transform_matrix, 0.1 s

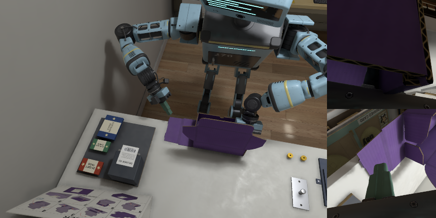R 471 -267 885, 40 59 -70, 0 77 64, 0. L 549 102 843, 58 1 -81, -2 100 0, 9. Base. Camera 1036 -83 1812, -52 -20 -83, -24 97 -7
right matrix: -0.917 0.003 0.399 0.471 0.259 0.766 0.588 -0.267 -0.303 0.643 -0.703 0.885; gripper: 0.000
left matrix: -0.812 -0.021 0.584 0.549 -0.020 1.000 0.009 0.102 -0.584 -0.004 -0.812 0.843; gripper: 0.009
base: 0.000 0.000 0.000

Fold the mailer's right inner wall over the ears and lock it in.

right matrix: -0.912 -0.008 0.410 0.466 0.293 0.686 0.666 -0.295 -0.287 0.728 -0.623 0.850
left matrix: -0.787 -0.022 0.616 0.553 -0.015 1.000 0.017 0.105 -0.616 0.005 -0.788 0.827; gripper: 0.000
